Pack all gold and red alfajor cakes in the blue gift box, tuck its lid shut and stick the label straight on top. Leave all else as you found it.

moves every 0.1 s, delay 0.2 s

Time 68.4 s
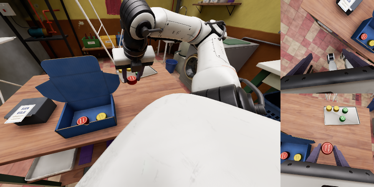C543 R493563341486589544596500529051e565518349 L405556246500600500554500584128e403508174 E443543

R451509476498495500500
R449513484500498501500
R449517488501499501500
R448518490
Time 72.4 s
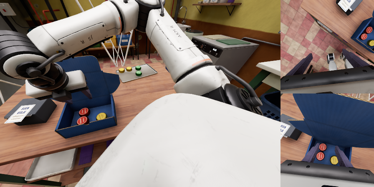C543 R441572321480587546592501538066e509502338 L405556247500600500554500584128e404508174 E443543

R543471515502507501500e540491507
R543470515503507501500
R543470516503508501500
R542472519503508501500e543497501
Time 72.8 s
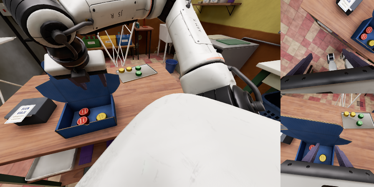C543 R460558328482585550596503529066e526497342 L405556246500600500554500584128e403509174 E443543

R541478526503508501500e545500499
R538484533503509500500e541510503
R531494541504509499500e532520507
R525503548504508498500e526526509
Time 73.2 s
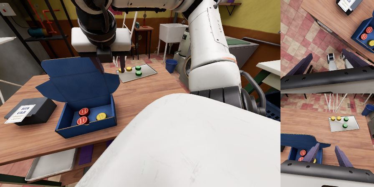C543 R478547337486582556598504518066e546496343 L405556247500600500554500584128e403509174 E443543

R519510551504507498500e522527508
R515514551505507498500e517525507
R513515552505507498500e514524506
R511516552504507498500e512520504
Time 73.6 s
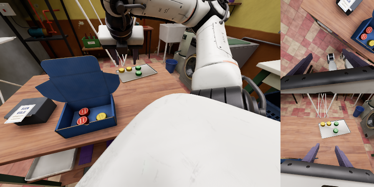C543 R488548358494579561600502507066e559507346 L405555246500600500554500584128e403508174 E443543

R507518551504507499500e505519504
R501520551504508499500e497513505
R493522549503508499500e487504505
R486523546503508499500e477496505
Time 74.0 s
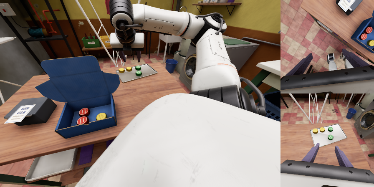C543 R492556381503576565600499496066e564516348 L405556246500600500554500584128e403508174 E443543

R479525543503509500500e468493505
R475526540502509501500e459494505
R473526538501509500500e455497504
R472526538501509501500e451501502
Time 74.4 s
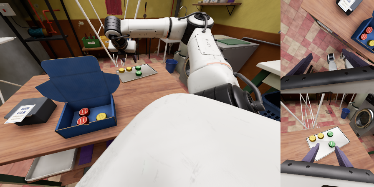C543 R486566400513574566598499482066e554516351 L405556246500600500554500584128e403508174 E443543

R471527538502508501500e450505499
R472526537502508501500e446512497
R474524533501508501500
R476521529501506501500
